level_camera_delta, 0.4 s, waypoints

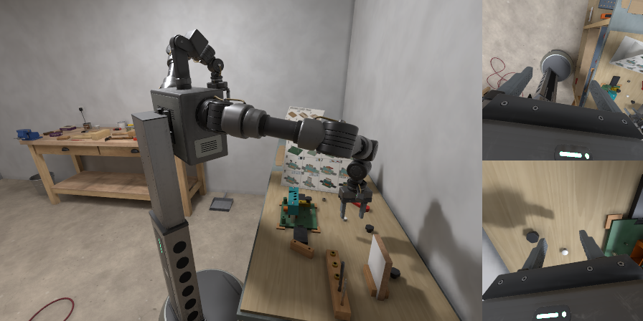R 418 588 809, -1 100 0, -100 -1 5, 63. L -141 202 1417, 1 100 0, 94 0 -34, 110. Base. Camera 691, -2 37 93, 100 5 0

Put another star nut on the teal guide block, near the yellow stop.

R581517505500457499500 L500500500500500500500 B500500500
